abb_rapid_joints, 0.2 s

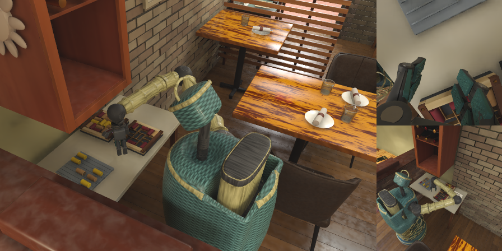R joints 103 38 88 126 -78 -89 35, 547 -35 77, 0 0 -100, 80 -60 0, 60. Torso joints 407. Base. Camera -338 755 1202, 40 -66 -64, -83 -55 5
MoveAbsJ [102.6,37.8,88.4,125.8,-78.2,-89.4,34.5], vmax, fine, tool0;
g_MoveTo 59.9;
Set_torso [406.8];
Set_base [0.0,0.0,0.0];

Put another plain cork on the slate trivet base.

MoveAbsJ [101.6,30.8,89.1,122.5,-78.8,-89.1,24.8], vmax, fine, tool0;
Set_base [0.1,0.0,0.0];
